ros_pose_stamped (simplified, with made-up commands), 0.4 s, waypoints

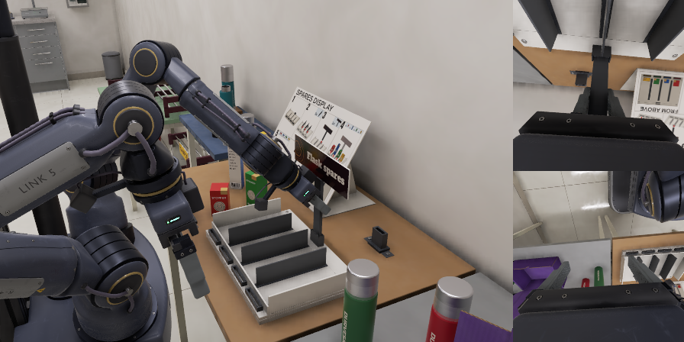R 164 -381 293, 20 0 -98, 0 100 0, 110. L 563 -78 125, 68 0 -73, 0 100 0, 29. Base. Camera 64 -886 667, 35 84 -43, 92 -39 -3
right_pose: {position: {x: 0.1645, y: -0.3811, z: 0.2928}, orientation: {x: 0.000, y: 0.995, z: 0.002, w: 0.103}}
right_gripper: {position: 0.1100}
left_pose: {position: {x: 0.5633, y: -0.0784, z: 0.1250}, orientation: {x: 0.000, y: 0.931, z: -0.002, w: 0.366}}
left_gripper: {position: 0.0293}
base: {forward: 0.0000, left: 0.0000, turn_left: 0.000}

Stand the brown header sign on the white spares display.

right_pose: {position: {x: 0.1646, y: -0.3811, z: 0.2928}, orientation: {x: 0.000, y: 0.995, z: 0.002, w: 0.103}}
left_pose: {position: {x: 0.5632, y: -0.0780, z: 0.1159}, orientation: {x: 0.000, y: 0.931, z: -0.002, w: 0.366}}
left_gripper: {position: 0.0000}
